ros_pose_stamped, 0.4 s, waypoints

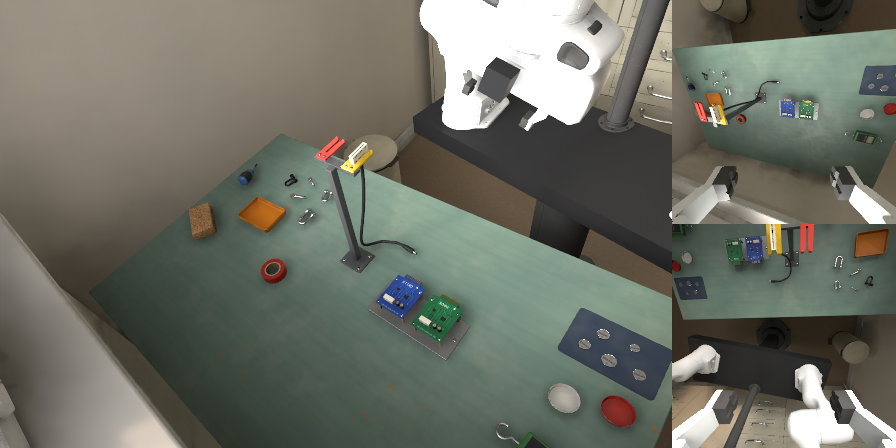R 447 -177 536, 7 10 -99, 16 -98 -9, 80. L 545 129 472, 6 -29 -95, -17 94 -30, 80. Camera 962 443 837, -27 -62 -74, -78 59 -21
right_pose: {position: {x: 0.4468, y: -0.1773, z: 0.5363}, orientation: {x: -0.995, y: -0.078, z: -0.040, w: 0.046}}
right_gripper: {position: 0.0800}
left_pose: {position: {x: 0.5453, y: 0.1291, z: 0.4719}, orientation: {x: -0.087, y: 0.985, z: -0.150, w: 0.017}}
left_gripper: {position: 0.0800}

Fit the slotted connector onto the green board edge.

right_pose: {position: {x: 0.4467, y: -0.1773, z: 0.5363}, orientation: {x: -0.995, y: -0.078, z: -0.040, w: 0.046}}
left_pose: {position: {x: 0.5753, y: 0.0623, z: 0.4417}, orientation: {x: -0.343, y: 0.911, z: -0.227, w: -0.032}}
